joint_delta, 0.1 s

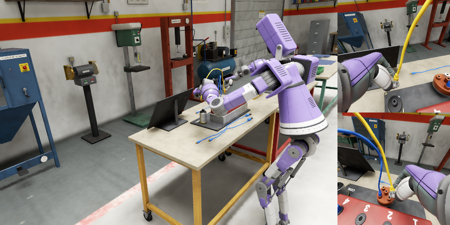R joints 112 49 -108 93 78 -27 56, 601 -127 222, 4 48 -88, 99 9 9, 1, tips 15 37 124, 15 61 126, 7 45 63, -10 38 58. L joints 65 42 -42 99 41 -62 63, 612 161 213, 20 -44 -88, -96 -24 -10, 4, tips 14 -31 124, 16 -55 125, 7 -45 62, -10 -38 58. Torso joints 490. Base. Camera -664 1452 791, 75 -56 -35, -62 -78 -7

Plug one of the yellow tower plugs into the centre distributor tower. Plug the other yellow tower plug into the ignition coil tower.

R380457630341760498178499t503519493i503481493m500500501r500500500 L514435500403523536499496t504480492i504520490m500500500r500499500
